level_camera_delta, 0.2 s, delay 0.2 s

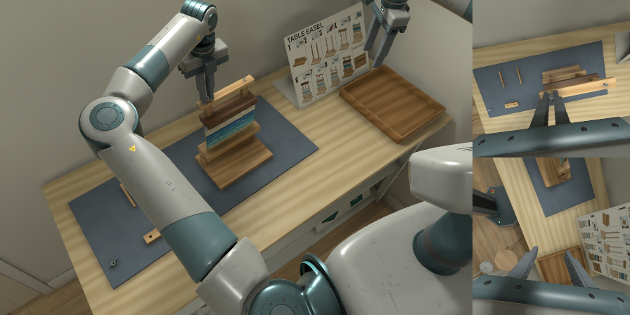R 408 671 836, 0 100 -1, -13 1 99, 69. L -91 714 707, -1 100 1, 84 0 55, 12. Base. Camera 1061, -1 82 57, 100 1 0

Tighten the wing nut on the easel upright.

R500500500 L500501500499600502488 B500500500
